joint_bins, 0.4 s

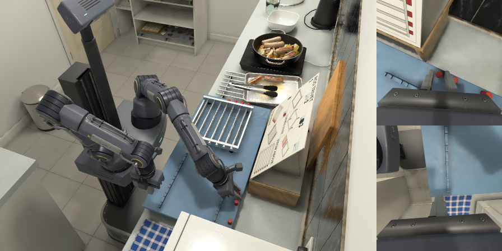R joints -13 -2 -20 117 -23 64 -87, 333 -305 148, 0 0 -100, 100 1 0, 0. L joints -46 78 -15 39 -33 63 73, 635 -159 78, 51 18 -84, 34 -94 0, 27. Torso joints 541. Base. Camera 744 -814 1164, -29 62 -73, 92 38 -5

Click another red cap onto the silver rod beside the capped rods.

128 128 128 128 128 128 128 0 128 128 128 128 128 128 128 0 128 128 128 128
